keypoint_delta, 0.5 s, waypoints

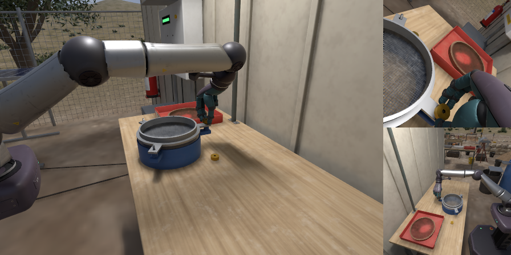R 39 260 696, 0 100 0, -46 0 89, 21, tips 15 27 125, 24 63 126, 7 63 126, -10 41 66, -21 39 59. Base. Camera 1162, -2 39 92, 100 4 0

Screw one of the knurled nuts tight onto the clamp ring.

R501500500483501514515501486t502525493i498487496m499490495r500500495l501501496 B500500500
